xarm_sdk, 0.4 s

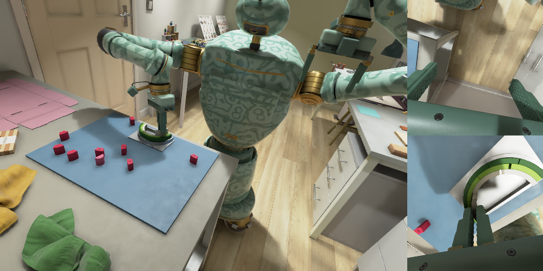R 436 -211 826, 12 16 -98, -56 -80 -20, 6. L 344 227 1077, 0 0 -100, 0 100 0, 110. Base. Camera 977 78 1218, -81 -21 -55, -34 93 15
right.set_servo_cartesian([436.1, -210.7, 826.1, -168.4, 0.0, -35.2])
right.set_gripper_position(49)
left.set_servo_cartesian([344.2, 226.6, 1076.7, -180.0, -0.1, -179.9])
left.set_gripper_position(850)
base.move(0.0, 0.0, 0.0)

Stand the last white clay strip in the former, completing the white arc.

right.set_servo_cartesian([435.8, -210.7, 812.6, -168.3, -0.1, -35.5])
right.set_gripper_position(30)
left.set_servo_cartesian([344.1, 226.6, 1076.7, -180.0, -0.1, -179.9])
base.move(0.0, 0.2, 0.0)
